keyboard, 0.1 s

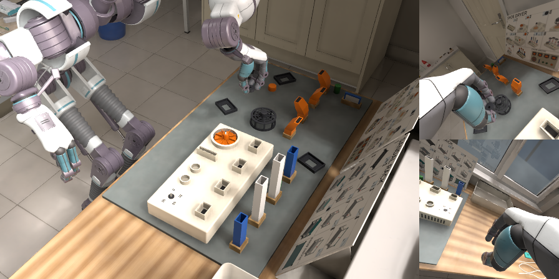R -352 843 809, 0 100 0, 66 0 -75, 28, tips 21 34 153, 29 82 154, 6 83 154. L 136 854 1172, 0 100 1, -73 1 -68, 17, tips 22 -38 153, 34 -76 154, 8 -75 155. Base. Camera 1077, 1 68 73, 100 -1 0

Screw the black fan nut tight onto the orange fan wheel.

R> x1 L> a15 f8 s16 e2 x15 thumb -1 1 0
